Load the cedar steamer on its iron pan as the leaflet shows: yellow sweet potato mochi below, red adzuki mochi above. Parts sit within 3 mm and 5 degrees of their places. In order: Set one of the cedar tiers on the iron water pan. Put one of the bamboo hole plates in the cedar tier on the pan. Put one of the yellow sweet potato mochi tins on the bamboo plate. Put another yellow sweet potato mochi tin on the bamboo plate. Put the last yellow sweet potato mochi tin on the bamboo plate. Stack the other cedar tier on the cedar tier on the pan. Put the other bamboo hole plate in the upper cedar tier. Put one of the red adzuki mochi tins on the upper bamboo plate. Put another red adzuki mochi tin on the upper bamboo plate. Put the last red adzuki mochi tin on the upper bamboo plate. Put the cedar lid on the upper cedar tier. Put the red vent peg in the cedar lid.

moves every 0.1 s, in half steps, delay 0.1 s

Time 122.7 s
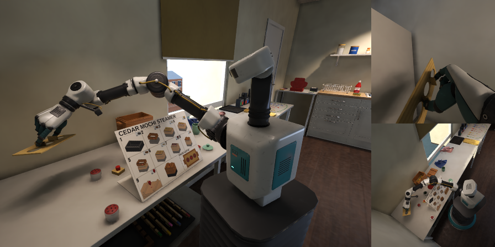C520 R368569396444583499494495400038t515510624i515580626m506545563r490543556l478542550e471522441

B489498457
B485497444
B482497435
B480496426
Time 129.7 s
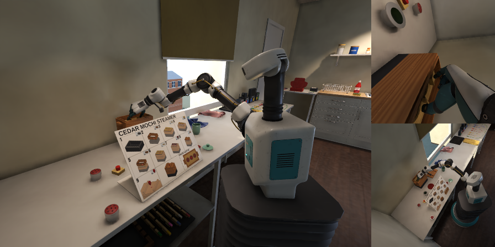C520 R417583515451574546431499427053t515500624i515593626m506543574r490541565l479539559e531525493

R553440491501472496500
R566458491499464494500
R571476490499460494500
R573484488499458494500
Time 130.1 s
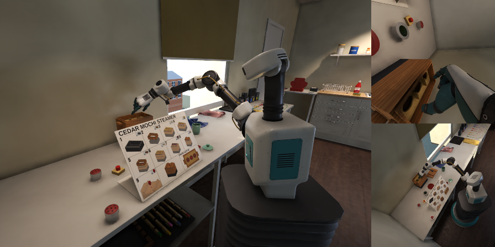C520 R426574513445575536446501416052t515500624i515592626m506543574r490540566l479539559e539522497

R571486487500456493500
R571486487500456493500
R571490487500456493500
R573494488500458493500
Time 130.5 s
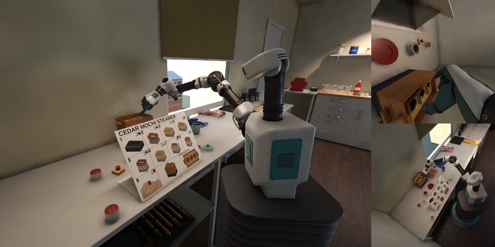C520 R439572511440578521471503404052t515500624i515592626m506543574r490540566l479539559e547524502

R573500488500458493500
R573506488500458493500
R573514488499456492500
R573520488499456492500
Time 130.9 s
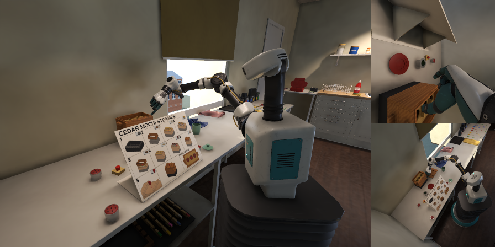C520 R452573508440580505497504400052t515500624i515592626m506543574r490540566l479539559e553526506

R573526488499456492500
R571530490497458493500
R571534490497458493500
R571540490499456492500
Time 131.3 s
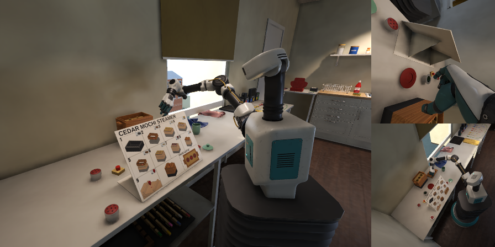C520 R466578506445583488525503403052t515500624i515592626m506543574r490540566l479539559e556530510

R571542487500456493500
R569544486501458491500
R570542482501458491500
R568540480501458491500
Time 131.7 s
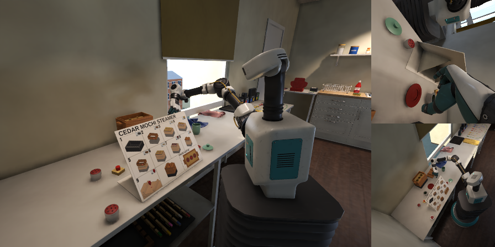C520 R479587504454585474551501414052t515500624i515592626m506543574r490540566l479539559e559534512

R568538475503458492500
R567534472505458494500
R566532466506458495500
R566528464507458493500
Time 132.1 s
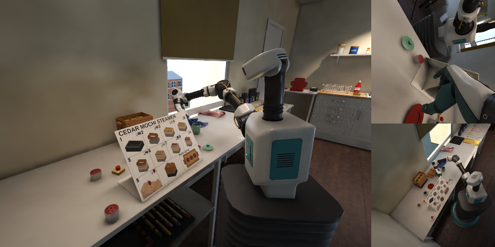C520 R492594499466587465572500431052t515500624i515592626m506543574r490540566l479539559e561537514

R565526458507458493500
R564522455509458494500
R562520451509460494500
R562520451511458495500
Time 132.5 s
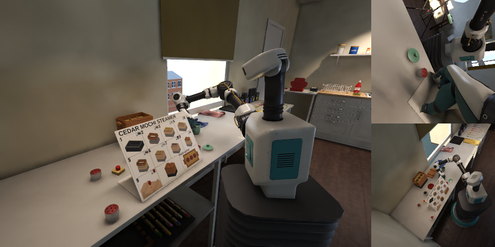C520 R504600492480590462588500453052t515500624i515592626m506543574r490540566l479539559e565538515

R561520450511460495500
R558520451510460497500
R550526458508468496500
R535536469504476498500
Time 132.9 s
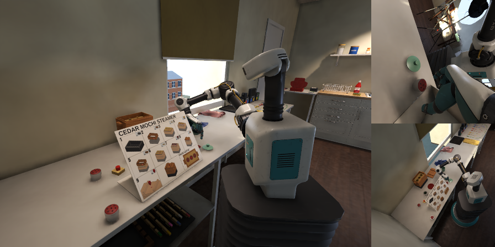C520 R516605483491593465597501477052t515500624i515592626m506543574r490540566l479539559e567539516

R520536482503488500500
R509522491
hold
R502496497
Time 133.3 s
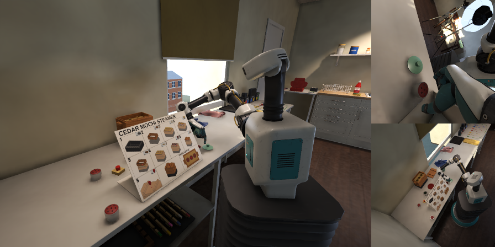C520 R519611480495594466599500485052t515500624i515592626m506543574r490540566l479539559e566539516

hold
R502496497t500505500i500497500
R501504498501500498500
R501512498t500505500i500497500
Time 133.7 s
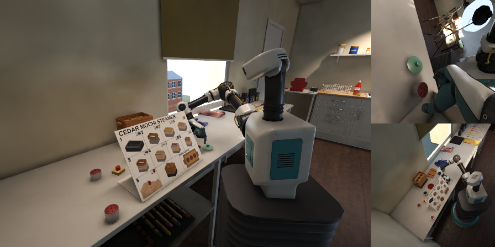C520 R519611480494594466599500485049t515503624i515591626m506543574r490540566l479539559e566540516

R500518497t500505500i500497500
R501522496t500505500i500497500
R502524497t500504500i500497500
R502526497t500504500i500497500
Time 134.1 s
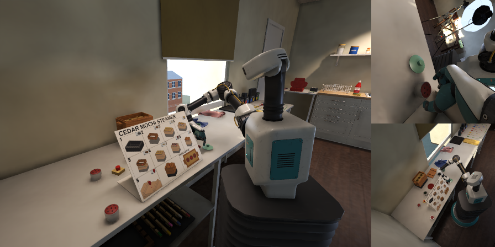C520 R519615480495594466599500485041t515509624i515587626m506543574r490540566l479539559e564539516

R501522498t500504500i500496500
R501518498t500504500i500496500
R501510498t500503500i500496500
Rt500503500i500496500
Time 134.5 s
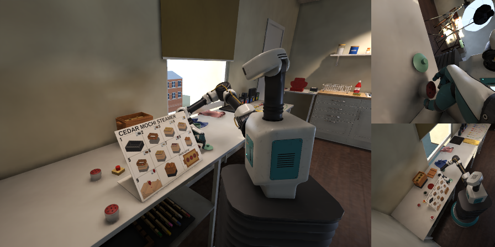C520 R519619480495594466599500485035t515513624i515583626m506543574r490540566l479539559e563540516

Rt500503500i500496500
Rt500503500i500495500
Rt500504500i500495500
Rt500504500i500494500
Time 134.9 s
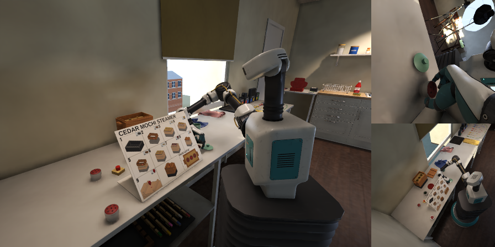C520 R519620480495594466599500485028t515517624i515577626m506543574r490540566l479539559e562540516

Rt500501500i500498500
Rt501505499i501493499m500500499r500500499l500500499
Rt501510498i502489498m500500497r500500497l501500497
R501494498t501512498i502487498
R499476502500496500500i501488498m500500497r500500497l501501497
R495454506500492500500t501513498i501487497m500500497r500500497l501500497
R486444519500482500500i501487498m500500497l500500498
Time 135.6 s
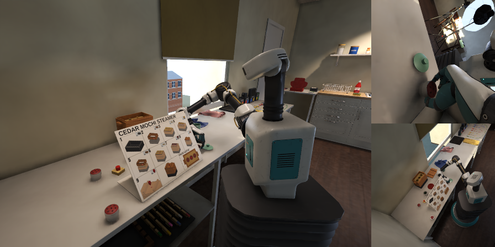C520 R519619480495594466599500486026t515518624i516574626m506544571r490540563l479539556e562540515

R475448534500472500500t500513498m500500497r500500497l500500498
R469456547500464500500
R466460550500460500500m500500497r499501497l500501498
R468462548500460500500
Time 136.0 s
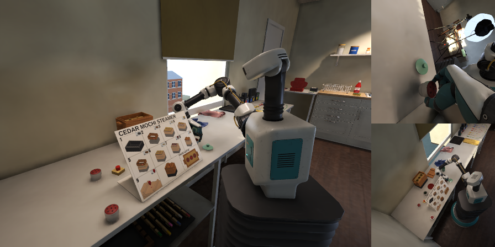C520 R515610486501594466600500502026t515518624i515574626m506544567r491540559l479539554e558531511

R468464548501460498500t501513498m500500497l500501498
R468464548503460500500
R468464548502458501500m500501498r500501499l500501499
R469464547500458500500
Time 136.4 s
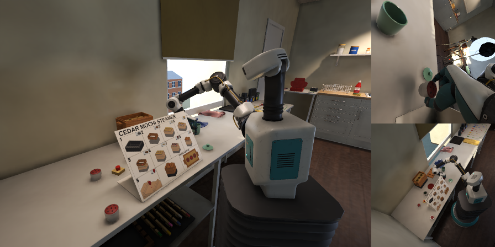C520 R509603496510594467596499527026t515518624i515574626m506544564r490541557l479541552e550524504

R470464548500460500500
R469464549500460500500r500502499
R468464548502458501500
R468464548502458501500
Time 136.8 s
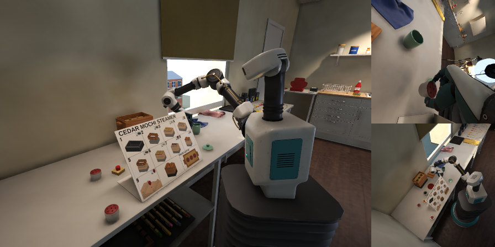C520 R503597506519594470586499552027t515518624i515574626m506545563r490542556l478541551e544520498

R468462548502458501500
R470464545500462500500
R473468540500466500500
R484478525
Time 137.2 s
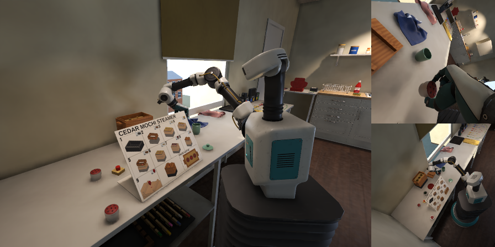C520 R497591515526594476569500572027t515518624i515574626m506545563r490543556l478541551e541518494

R496488509502492501500
R501496498502498501500
R502496497
hold
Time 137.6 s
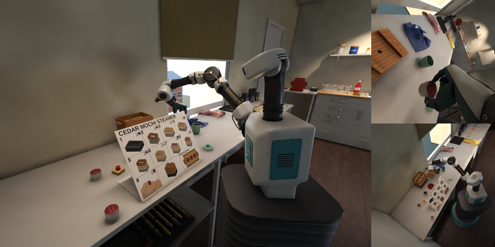C520 R495589519528594479562499578027t515518624i515574626m506545563r490543556l478541551e540517493

B502501502
B509502507
B520504514
B530506521
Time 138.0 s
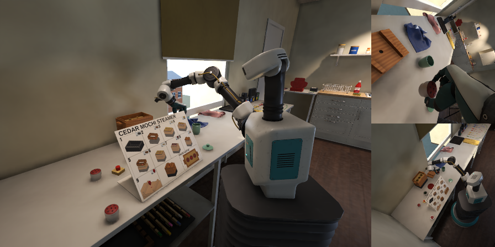C520 R493589518527594479561500579027t515518624i515574626m506545563r490543556l478541551e538517492

B537509527
B542510531
B543511532
B542510531
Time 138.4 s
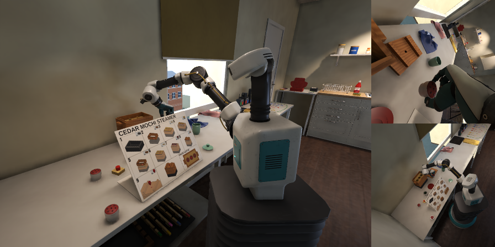C520 R470589508529594481555499583027t515518624i515574626m506545563r490543556l478541551e516517486

B537509528
B531507523
B522506517
Rt502513498 B512503509
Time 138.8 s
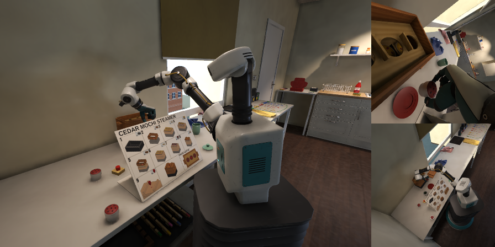C520 R444589495531594484549499587027t515518624i515574626m506545563r490543556l478541551e494517477

hold
hold
hold
R499498496
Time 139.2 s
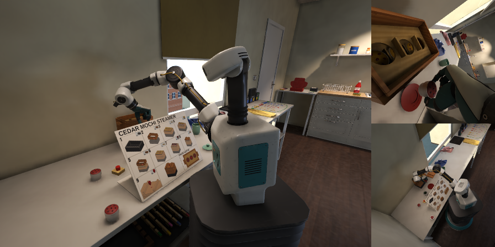C520 R441589493531594484547499588027t516517624i515574626m506545563r490543556l478541551e490517476

hold
hold
hold
hold
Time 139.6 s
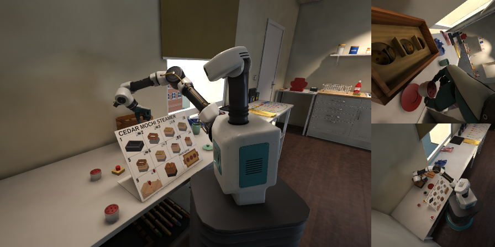C520 R440589492531594484547499588027t516517624i515574626m506545563r490543556l478541551e489517475

hold
hold
hold
R503476497500492500500
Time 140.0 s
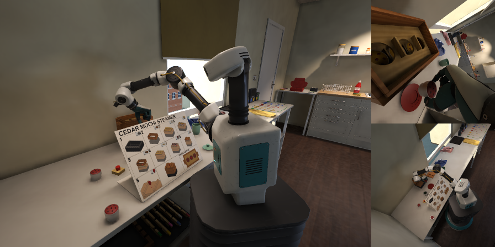C520 R440589493531594484547499588027t516517624i515574626m506545563r490543556l478541551e489517475

R503452497500484500500
R501426501500474500500
R500414506500468500500
R495412521500462500500
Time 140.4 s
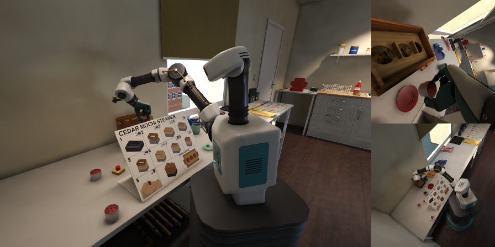C520 R440580493532594488537499593027t516517624i515574626m506545563r490543556l478541551e492514474

R491418539501460501500
R485436559501458501500
R480452572500458500500
R478472572500458500500
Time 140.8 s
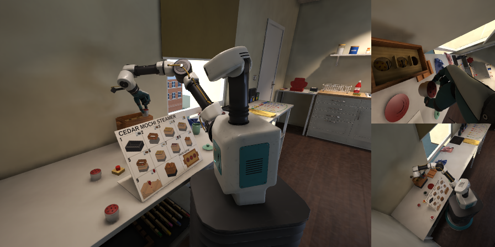C520 R438566502534594497511499599027t516517624i515574626m506545563r490543556l478541551e498509474

R478486566500458500500
R478496555501458501500
R478502546501458501500
R477506539501458501500
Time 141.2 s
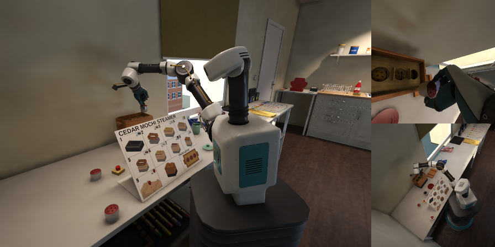C520 R433565515534594505484500599027t516517624i515574626m506545563r490543556l478541551e500510478

R477510536501460501500
R478512535501460501500
R481516532500462500500t500513498
R485524525500470500500
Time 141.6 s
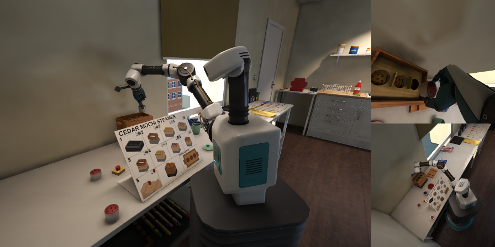C520 R428567522531594514459500591027t516517624i515574626m506545563r490543556l478541551e503513482

R491528517500480500500
R496520507501490501500
hold
hold
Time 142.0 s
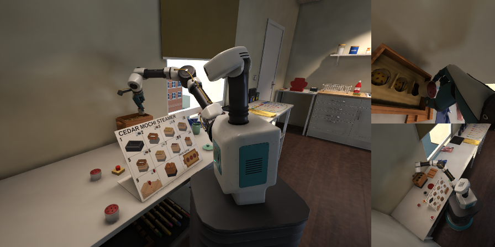C520 R426572526530594518448500585027t516517624i515574626m506545563r490543556l478541551e504516486

hold
hold
R504510499499500501500
R506522500
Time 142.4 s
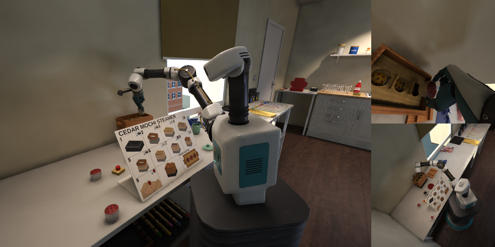C520 R426572526529594518448499585027t516517624i515574626m506545563r490543556l478541551e504516486

R506532500
R504528499
R503522497
R503514497
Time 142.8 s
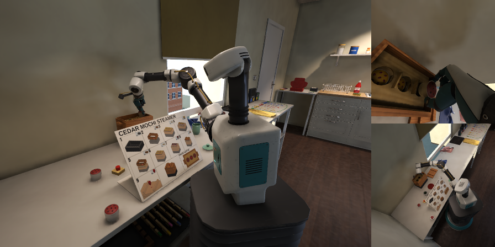C520 R426578526529594518448500585027t516517624i515574626m506545563r490543556l478541551e504518488

R503510497
R503508497
R504510499499500499500
R503512500
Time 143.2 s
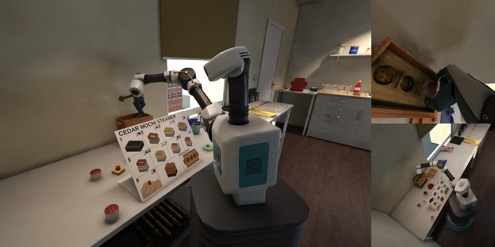C520 R426581526529594518448500585027t516517624i515574626m506545563r490543556l478541551e504519488

R503516500
R501516499
R503514497
R503510497
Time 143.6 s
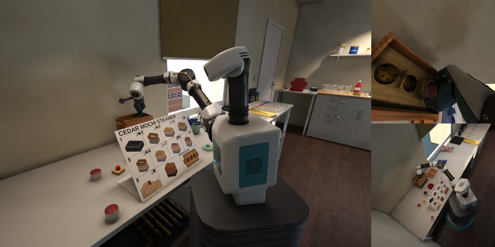C520 R426585526529594517448501585027t516517624i515574626m506545563r490543556l478541551e503521489

R503504497
hold
hold
Rt500507499i501494499
Rt500499500i500499500
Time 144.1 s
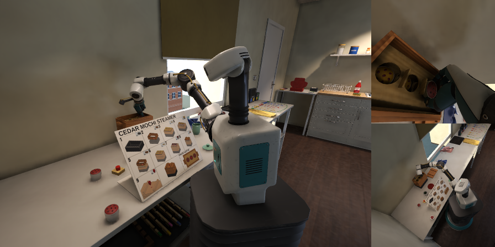C520 R426586526529594517448501585028t516517624i515575626m506545563r490543556l478541551e503521489

Rt500498500i500502500
Rt500496500i500504500
Rt500493500i500509500m500499503r500499502l500499501
Rt500494500m500500506r500500504l501497503
Rt500498500i500504500m500499507r500499504l501498505
Rm500500506r500497504
